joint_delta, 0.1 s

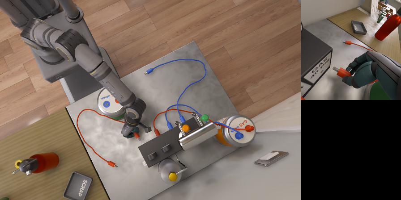R joints -36 50 -17 71 -17 57 130, 586 163 95, 29 25 -92, 4 -97 -25, 12, tips 12 26 104, 17 51 105, 3 51 105. Torso joints 549. Base. Camera 643 215 1146, -15 8 -99, 46 89 0

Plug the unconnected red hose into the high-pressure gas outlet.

R489563499442510495549488t502510497i500492498m501497499 B500500500
